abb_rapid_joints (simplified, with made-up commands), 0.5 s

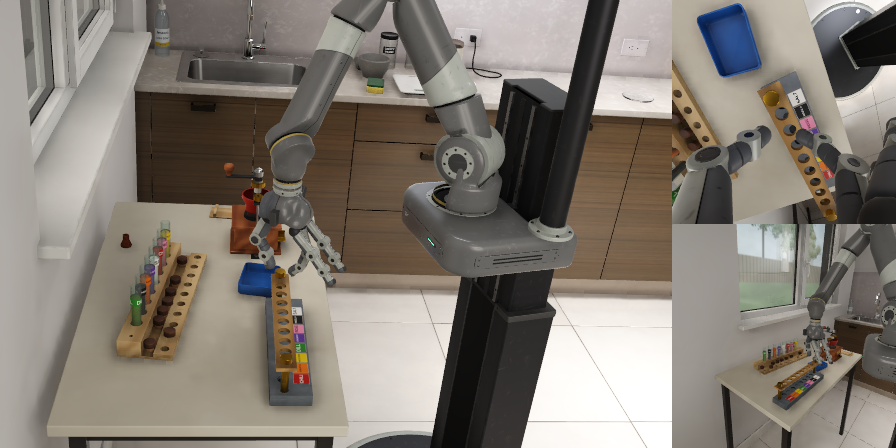R joints 50 27 36 136 -44 31 -131, 412 -107 156, 0 0 -100, -75 66 0, 32, tips 0 -29 176, 30 124 157, 0 26 178, -30 124 157. Torso joints 872. Base. Camera 887 1380 1059, -33 -83 -45, -94 33 9
MoveAbsJ [50.0,26.8,35.8,135.6,-43.8,31.0,-131.2], v10, fine, tool0;
g_MoveTo 31.5;
Set_thumb [0.0,-28.9,175.7];
Set_index [30.3,124.3,157.3];
Set_middle [0.0,25.9,177.9];
Set_ring [-30.3,124.4,157.0];
Set_torso [872.3];
Set_base [0.0,0.0,0.0];

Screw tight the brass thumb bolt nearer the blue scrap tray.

MoveAbsJ [58.7,30.7,38.0,134.7,-51.9,31.3,-157.3], v100, fine, tool0;
g_MoveTo 32.4;
Set_thumb [0.0,-29.8,175.0];
Set_index [30.3,124.2,157.4];
Set_middle [0.0,26.2,178.0];
Set_ring [-30.3,124.2,157.1];
Set_base [0.1,0.0,0.0];
